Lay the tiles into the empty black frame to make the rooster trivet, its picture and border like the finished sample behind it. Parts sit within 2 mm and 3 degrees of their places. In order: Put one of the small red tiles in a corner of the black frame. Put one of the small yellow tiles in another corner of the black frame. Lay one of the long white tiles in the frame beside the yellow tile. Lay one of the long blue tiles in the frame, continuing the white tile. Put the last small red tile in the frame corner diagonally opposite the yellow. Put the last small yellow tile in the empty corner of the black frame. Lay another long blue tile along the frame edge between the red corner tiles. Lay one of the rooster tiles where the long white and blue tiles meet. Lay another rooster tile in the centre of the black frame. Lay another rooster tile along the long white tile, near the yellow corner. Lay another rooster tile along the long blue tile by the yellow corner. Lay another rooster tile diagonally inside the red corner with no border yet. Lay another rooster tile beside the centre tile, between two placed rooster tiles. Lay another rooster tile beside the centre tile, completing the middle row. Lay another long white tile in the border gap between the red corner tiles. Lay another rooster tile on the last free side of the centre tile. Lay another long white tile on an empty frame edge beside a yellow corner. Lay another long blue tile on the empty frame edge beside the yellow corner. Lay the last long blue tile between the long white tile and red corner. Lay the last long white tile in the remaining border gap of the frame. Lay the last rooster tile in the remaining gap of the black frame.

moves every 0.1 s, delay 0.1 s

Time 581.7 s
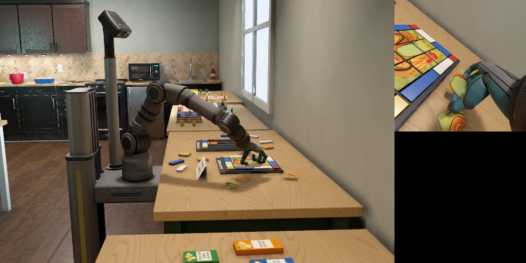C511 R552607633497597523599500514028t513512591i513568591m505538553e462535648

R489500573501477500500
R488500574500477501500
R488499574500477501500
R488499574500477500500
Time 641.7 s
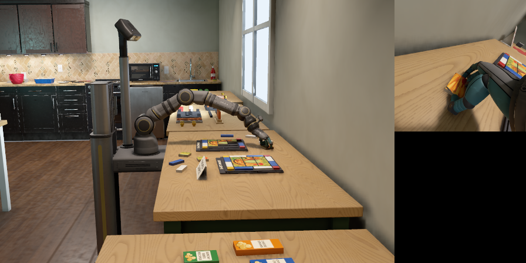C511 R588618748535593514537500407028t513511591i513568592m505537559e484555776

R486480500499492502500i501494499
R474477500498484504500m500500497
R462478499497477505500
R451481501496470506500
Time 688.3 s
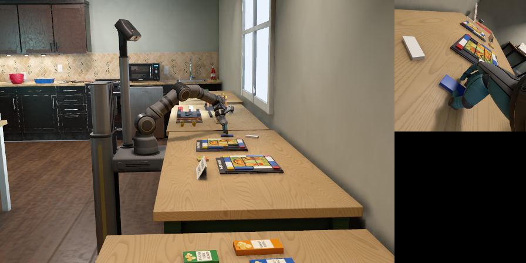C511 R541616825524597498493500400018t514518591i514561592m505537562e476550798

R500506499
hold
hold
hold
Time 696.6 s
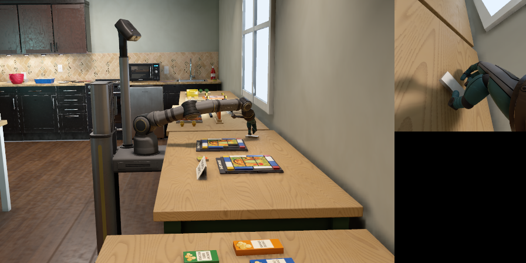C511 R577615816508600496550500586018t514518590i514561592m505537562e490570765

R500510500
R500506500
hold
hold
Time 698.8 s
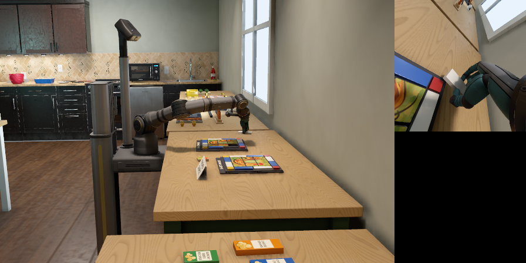C511 R562607784509600497531500595012t514522590i514557592m505537554e477567740

R467500427500485501500
R467500429500486501500
R469502434500487501500
R473505441500488501500e487509487
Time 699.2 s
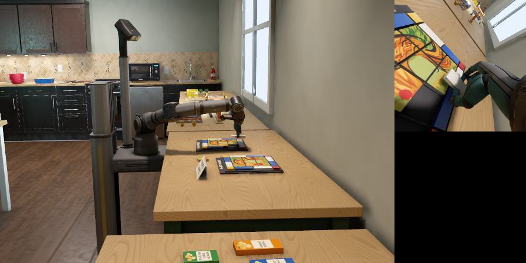C511 R550607758509600499514500599012t514522590i514557592m505538553e468569729

R479509455500491501500e492511490
R486512468500494501500e495511493
R492512483
R497509492
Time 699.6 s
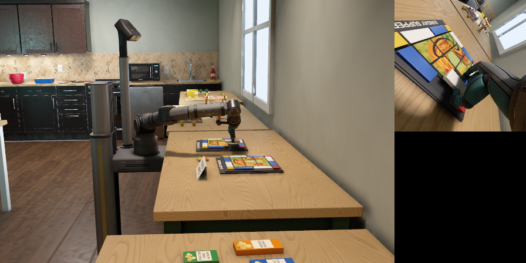C511 R542610741509600500502499600012t514522590i514557592m505538553e464572725

R499506498499499500500
R500503500
hold
hold
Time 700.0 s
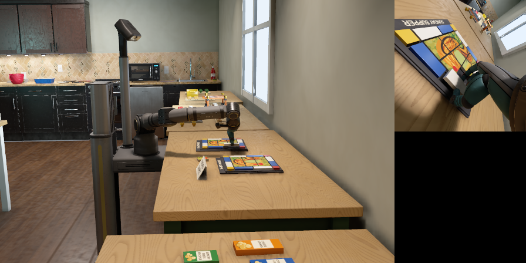C511 R541612739509600500500500600012t514522590i514557592m505538553e463573724

hold
hold
hold
R500500501
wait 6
R500503501500501500500
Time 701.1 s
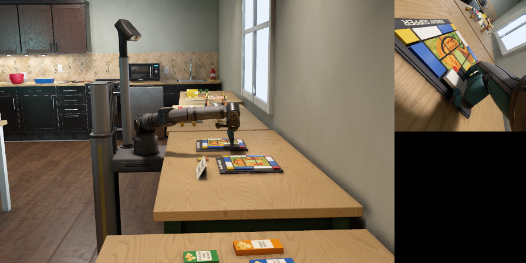C511 R541612739509600500500500600012t514522590i514557592m505538553e463573724

R500507501
R500508501
R500508500
R500506500
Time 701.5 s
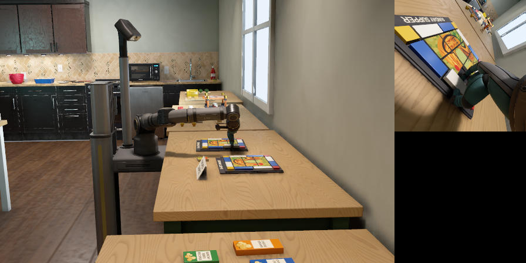C511 R541615740509600500501500600012t514522590i514557592m505538553e463574724

R500505500
hold
hold
hold
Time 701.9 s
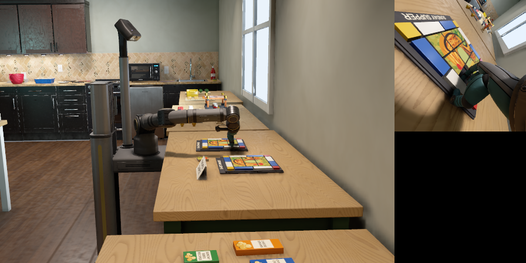C511 R541616740509600500501500600012t514522590i514557591m505538553e462574724

R500501500t500503499i500498499
Rt500501500i500500501
R500499500t500499500i500501500
R500497500t500498500i500502500
R501492500t500497500i500503500
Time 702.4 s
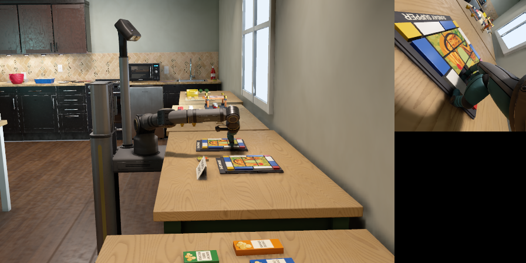C511 R541616739509600500501500600014t514521591i514558591m505538553e462574724

R500486500500501500500t500497500i500503500
R499481498500505501500t499492501i499508500m500499504
R497479495500509502500t499489501i499511501m500498506
R494482491500517503500t499490501m500498506
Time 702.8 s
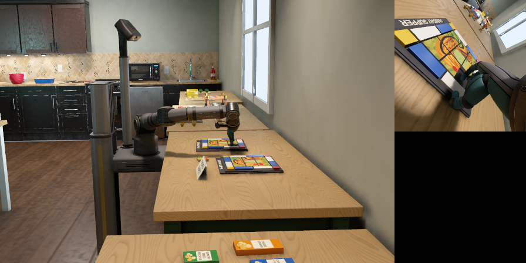C511 R541611739508600499505500600022t514515591i514564591m505537555e462573724

R491488487501524504500i499505501m500500505
R487494482501531505500m500500504e465490487
R485497480502536505500
R485499479503539505500m500500502
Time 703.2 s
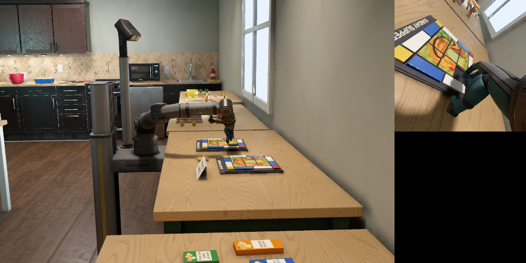C511 R537607734503600499534500594033t513508592i513571593m505536561e455568722

R485499478504540505500
R484500478505540505500
R484500477505539504500
R483500477505539504500
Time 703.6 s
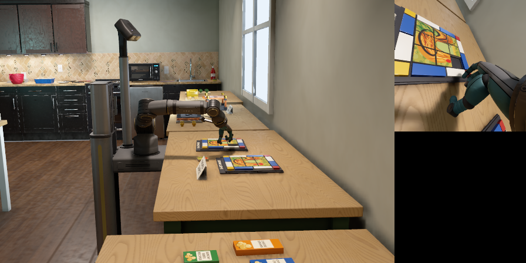C511 R531607727497600503574500567033t513507592i513571593m505536562e440563719

R484500477505539503500e466479510
R483500478506540503500e468478513
R483500478506540502500
R483500478506540501500
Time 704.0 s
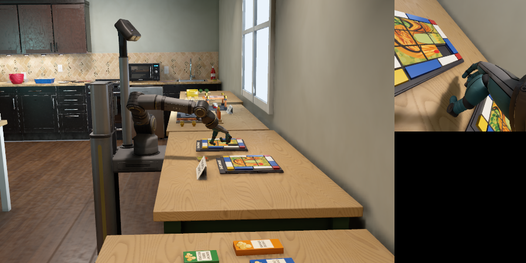C511 R525607719497599512597500525033t513507592i513571593m505536562e428555722

R482500478506539500500
R482500478506539499500
R482500479506539499500
R482500479506540498500
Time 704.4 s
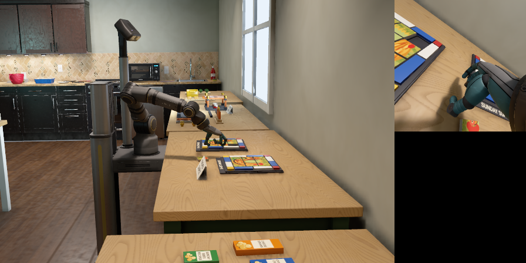C511 R519607711505598519597500477033t513507592i513571593m505536562e420545731

R482500479506540497500
R481500479505540496500
R481500480505540496500
R482500480504540496500
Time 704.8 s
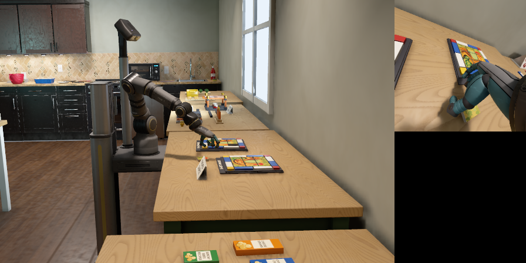C511 R513607704518596520575500434033t513507592i513571593m505536562e420534745

R482502481504539496500
R483506482502536495500
R485509485502532495500
R489511488501525496500
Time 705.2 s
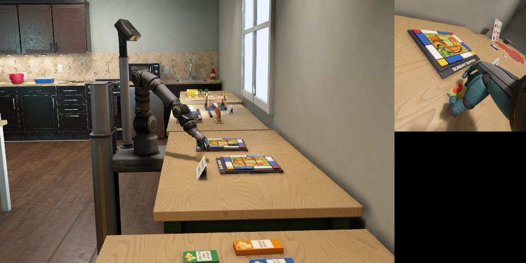C511 R507609697532594513537500407033t513507592i513571593m505536562e429527760

R493512492500517497500
R496511495500510499500
R498510498
R499507500
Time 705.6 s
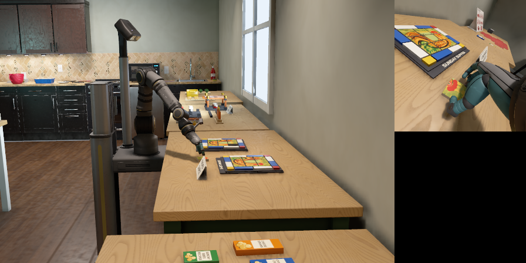C511 R504613694537593507518500402033t513507592i513571593m505536562e435527763

R500504500
hold
hold
hold
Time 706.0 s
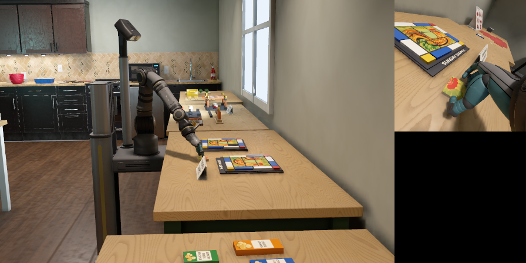C511 R504614694537593507517500402033t513507592i513571593m505536562e436527763

R501505500500501500500
R502510500
R502512500
R502511500
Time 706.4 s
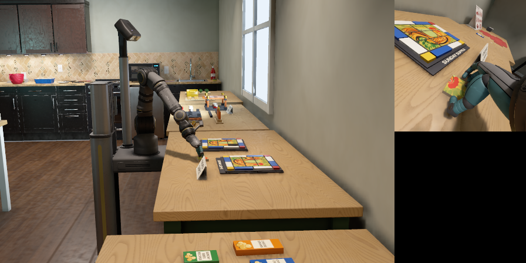C511 R504616694537593507517500401033t513507592i513571593m505536562e436527762

hold
R500503500
hold
hold
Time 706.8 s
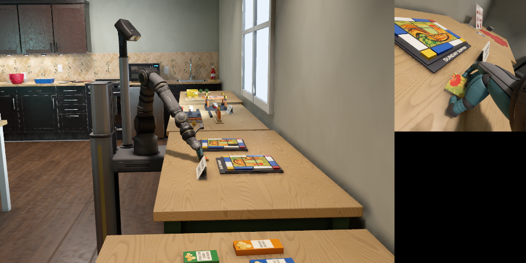C511 R505619694537593507517500401033t513507592i513571593m505536562e438528761

hold
Rt500506499i500494499
Rt501511499i501490499
Rt500503500i501498500m500500499
Rt500503500i500498499m500500497
R501498500
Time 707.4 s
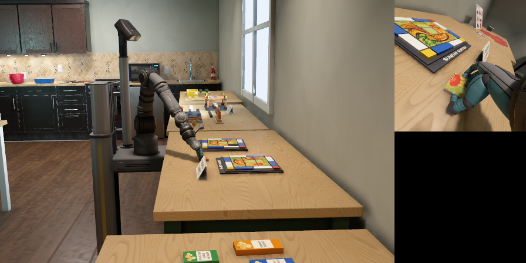C511 R505619694537593506517500401029t513511592i513568593m505536562e438528761

R501496500i500496499m500500497
R502490501500498500500t500505498i501494498m500500497
R503484503500494501500t500506498
R506480507500488501500m500500497
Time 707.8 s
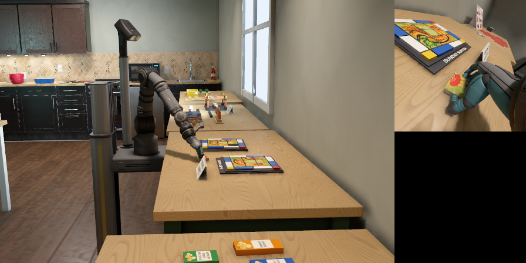C511 R505617694537593507518500402028t513511591i513568592m505536558e437527762

R510479511499481502500
R514481515499474502500
R518484519499467502500m500500498
R520486522498462502500
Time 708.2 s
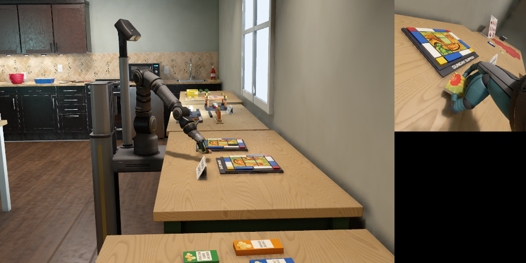C511 R508610699531594514540500408027t513513591i513568591m505536556e431527761

R521491523498460502500
R521495524497459502500m500501498
R521499524497459502500
R520500525497459502500
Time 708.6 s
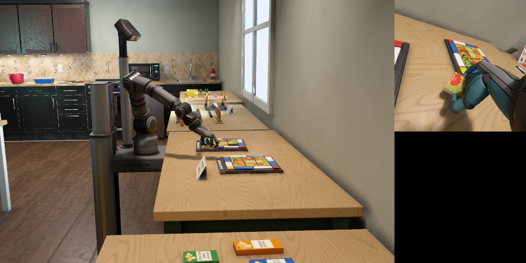C511 R515607707519595524578500438027t513513591i513568591m505537553e421533747

R520500525497460502500
R520500526497460501500
R521500526497460501500
R520500527497460500500
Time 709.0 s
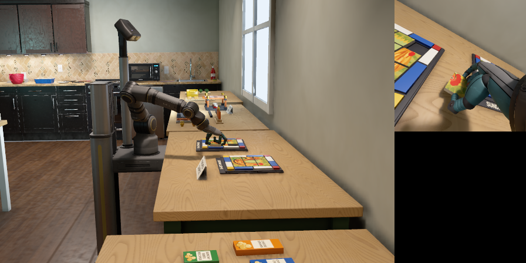C511 R521607716505596526598500482028t513513591i513568591m505537553e420544732

R520500527496460500500
R520500527496460499500
R520500528497460499500
R519500528497460498500e542527489
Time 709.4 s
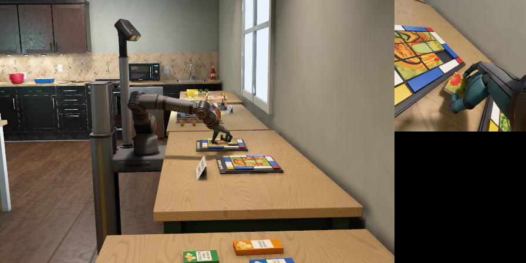C511 R528607725493598521595500531028t513513591i513568591m505537553e429554723

R518500528497460498500e544525494
R518500528497460497500
R518500528497461497500
R518500528498461497500
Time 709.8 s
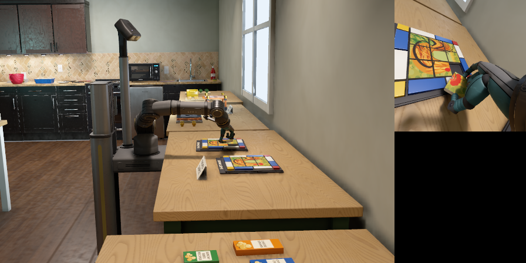C511 R534607735488598512569500572028t513513591i513568591m505537553e445563720

R517500528498460497500
R517500528499461497500
R515499526499465497500
R512501521499470497500
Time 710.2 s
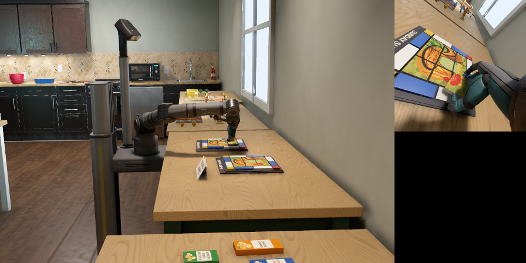C511 R540607744487599504528499596028t513513591i513568591m505537553e463569726

R509505515499478498500
R506508510500485499500
R503508505
R501507502
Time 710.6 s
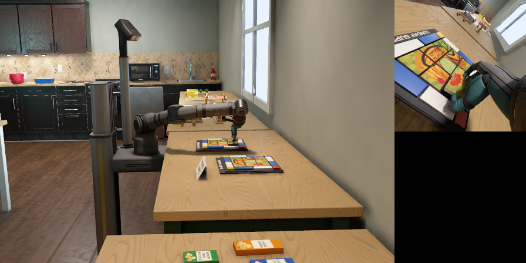C511 R543609749489599501502500600028t513513591i513568591m505537553e474572733

hold
R500502500499500500500
hold
R500500500
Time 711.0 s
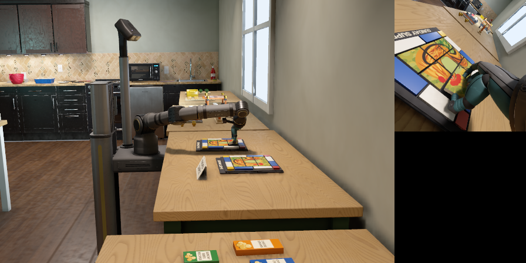C511 R543611750489599500501500600028t513513591i513568591m505537553e475573734

hold
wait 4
R500502500
R499504499500501500500
R499506499
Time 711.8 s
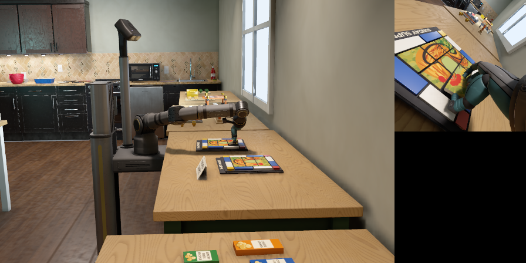C511 R543611750489599500501500600028t513513591i513568591m505537553e475573734

R499506500
R500506500
R500504500
R500502500
